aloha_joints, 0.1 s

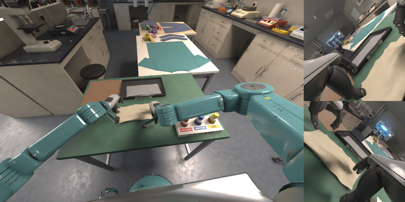R joints 78 29 -101 120 22 -83 95, 458 -66 843, 9 0 -100, 99 8 9, 75, tips 15 2 124, 21 92 126, 4 91 125. L joints 40 37 -51 114 12 -62 45, 535 130 858, 27 -7 -96, -92 27 -28, 46, tips 15 -16 125, 21 -77 125, 4 -77 125. Torso joints 284. Base. Head -8 50. Camera 154 -11 1334, 64 -9 -77, -14 -99 0
[0.691, 0.644, -0.890, 1.996, 0.205, -1.089, 0.788, 0.48, 0.015, -0.016, 0.125, 0.021, -0.077, 0.125, 0.004, -0.077, 0.125, 1.363, 0.515, -1.755, 2.086, 0.381, -1.452, 1.652, 0.78, 0.015, 0.002, 0.124, 0.021, 0.092, 0.126, 0.004, 0.091, 0.125, 0.284, 0.000, 0.000, 0.000, -0.139, 0.872]

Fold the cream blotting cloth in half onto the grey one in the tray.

[0.677, 0.621, -0.894, 2.063, 0.180, -1.221, 0.826, 0.48, 0.016, -0.016, 0.125, 0.021, -0.078, 0.125, 0.004, -0.077, 0.125, 1.356, 0.510, -1.757, 2.089, 0.374, -1.458, 1.657, 0.78, 0.015, 0.002, 0.124, 0.021, 0.092, 0.126, 0.004, 0.091, 0.125, 0.284, 0.000, 0.000, 0.000, -0.141, 0.872]
